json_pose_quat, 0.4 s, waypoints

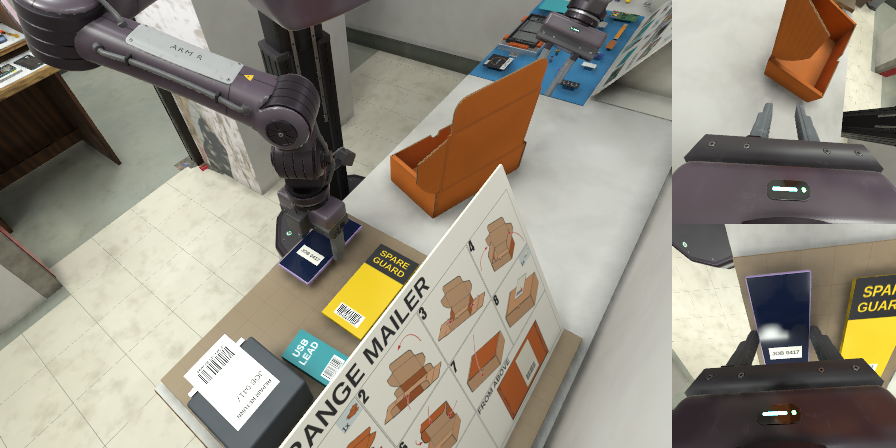R 450 -278 38, 0 0 -100, 95 30 0, 74. L 458 254 128, 4 -61 -79, -89 -38 25, 32. Base. Camera 877 -444 627, -58 28 -77, 55 83 -11
{"right": {"position": [0.450, -0.278, 0.038], "rotation": [0.000, 0.591, 0.806, -0.001], "gripper": 0.074}, "left": {"position": [0.458, 0.254, 0.128], "rotation": [0.264, 0.810, -0.491, 0.183], "gripper": 0.032}, "base": [0.000, 0.000, 0.000]}

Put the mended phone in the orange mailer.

{"right": {"position": [0.443, -0.252, 0.101], "rotation": [0.000, 0.634, 0.773, 0.000], "gripper": 0.071}, "left": {"position": [0.457, 0.254, 0.128]}}
